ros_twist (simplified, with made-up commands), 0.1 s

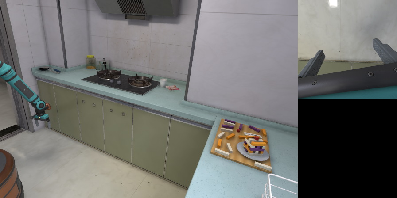R 566 -195 90, 2 0 -100, 1 100 0, 110. Base. Camera -673 -1359 1030, 91 15 -39, 19 -98 6

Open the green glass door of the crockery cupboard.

twist: {linear: {x: 0.230, y: 0.161, z: 0.077}, angular: {x: -0.15, y: -0.92, z: -0.35}}
gripper: {position: 0.110}
cmd_vel: {linear: {x: 0.000, y: 0.000}, angular: {z: 0.00}}
